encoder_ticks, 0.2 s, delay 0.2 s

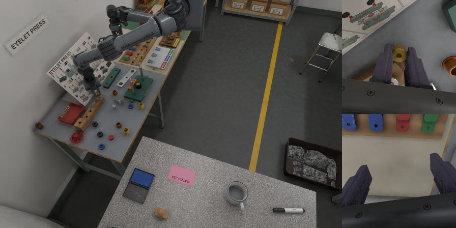R joints 18 -7 -7 92 -12 -111 20, 516 -138 935, 0 0 -100, 0 100 0, 94. L joints 78 32 -116 58 -57 7 -118, 568 331 841, 0 0 -100, -85 -52 0, 22. Torso joints 510. Base. Camera -76 1171 1919, 10 -55 -83, -99 -12 -4
2256,1967,1969,3093,1906,781,2281,94,2935,2408,727,2706,1399,2133,710,22,510,0,0,2048

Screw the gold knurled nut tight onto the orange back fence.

2256,1967,1969,3093,1906,781,2281,94,2986,2497,776,2904,1333,2059,857,12,510,0,0,2048
